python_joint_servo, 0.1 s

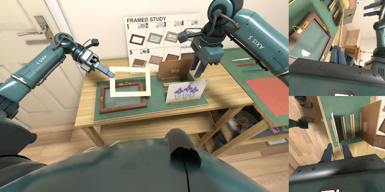R joints 76 21 -62 86 -108 108 -56, 515 -88 205, 6 3 -100, 91 40 7, 30. L joints 40 51 -30 81 -63 91 -16, 468 245 158, -10 -85 -52, -50 -41 76, 1. Torso joints 395. Base. Head 13 51. Camera 103 17 517, 61 14 -78, 22 -97 0
right.servo_j([1.328, 0.370, -1.082, 1.500, -1.882, 1.884, -0.974])
right.gripper.move(0.030)
left.servo_j([0.695, 0.888, -0.531, 1.412, -1.103, 1.590, -0.281])
left.gripper.move(0.001)
torso.move(0.395)
base.move(0.000, 0.000, 0.000)
head.move(0.226, 0.888)

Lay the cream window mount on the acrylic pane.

right.servo_j([1.367, 0.342, -1.171, 1.426, -1.817, 1.866, -0.975])
left.servo_j([0.732, 0.877, -0.564, 1.293, -1.074, 1.677, -0.209])
left.gripper.move(0.000)
